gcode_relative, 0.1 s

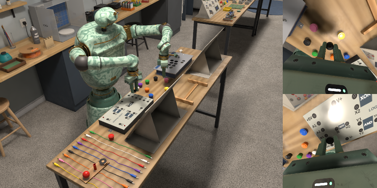R 538 -154 117, 0 0 -100, -8 -100 0, 25. L 561 126 115, 0 -1 -100, 66 -75 0, 23. Base. Camera 1531 -1146 1035, -57 60 -56, 75 66 -5

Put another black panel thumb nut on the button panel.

T1 G91 G1 X0.0 Y0.0 Z0.0 A0.0 B0.0 C0.0 S0.0
T2 G91 G1 X0.0 Y0.0 Z0.0 A0.0 B0.0 C0.0 S0.0
M100 (base) -4.1 18.3 0.5
